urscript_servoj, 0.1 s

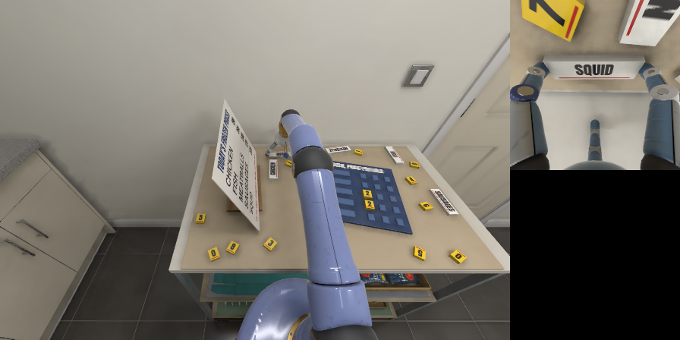R joints -4 63 -5 45 6 43 -63, 814 36 43, 47 3 -88, 40 88 24, 137, tips 0 -79 147, 66 39 148, -65 37 148. Torso joints 505. Base. Camera 21 152 682, 70 1 -71, 1 -100 0
servoj([-0.0776, 1.1069, -0.0834, 0.7930, 0.1106, 0.7494, -1.0967])
rq_move(8)
set_thumb([0.000, -0.079, 0.147])
set_index([0.066, 0.039, 0.148])
set_middle([-0.065, 0.037, 0.148])
set_torso([0.505])
set_base([0.000, 0.000, 0.0000])

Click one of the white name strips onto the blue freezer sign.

servoj([-0.0768, 1.1082, -0.0823, 0.7919, 0.1114, 0.7493, -1.0977])
rq_move(38)
set_thumb([0.000, -0.071, 0.150])
set_index([0.057, 0.033, 0.151])
set_middle([-0.057, 0.032, 0.151])
